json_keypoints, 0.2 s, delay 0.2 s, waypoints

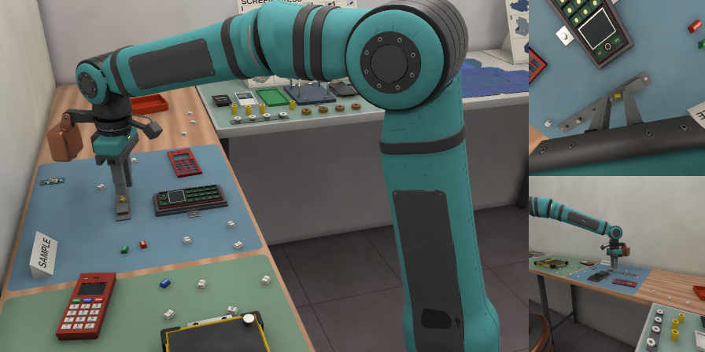R 705 -252 862, -1 0 -100, -9 100 0, 23. Camera 267 543 1372, 16 -86 -49, -98 -18 0
{"arm": {"points": [705.4, -252.5, 982.0, 706.6, -273.7, 861.9, 702.8, -230.8, 862.0]}}

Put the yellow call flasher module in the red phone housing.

{"arm": {"points": [712.8, -252.7, 972.4, 713.1, -273.7, 852.3, 712.8, -230.6, 852.5]}}
